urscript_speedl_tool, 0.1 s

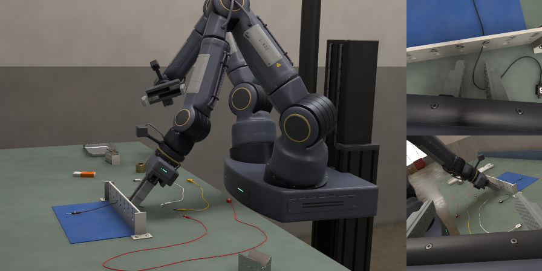R -117 171 1636, 3 7 -100, -95 32 -1, 110. L -152 372 1214, -58 81 -10, -16 0 99, 26. Camera 397, 0 17 98, 100 -2 0

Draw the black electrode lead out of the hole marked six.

speedl(in_tool([0.000, 0.000, 0.000, 0.00, 0.00, 0.00]), a=5) # right
rq_move(0) # right
speedl(in_tool([0.000, 0.000, 0.000, 0.00, 0.00, 0.00]), a=5) # left
rq_move(255) # left
